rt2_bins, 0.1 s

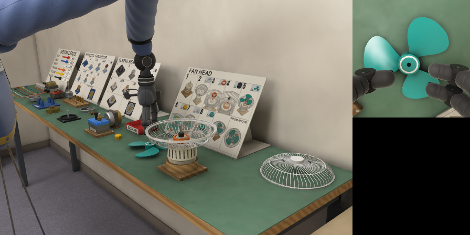R 631 -144 72, 0 0 -100, 41 91 0, 43, tips 0 -34 159, 15 32 160, -15 32 161. Base. Camera 278 -1352 490, 34 90 -28, 93 -37 -4

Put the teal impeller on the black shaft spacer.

0 128 127 122 128 128 99 183 128 128 128 128 128 128 128 128 128 128 128 128
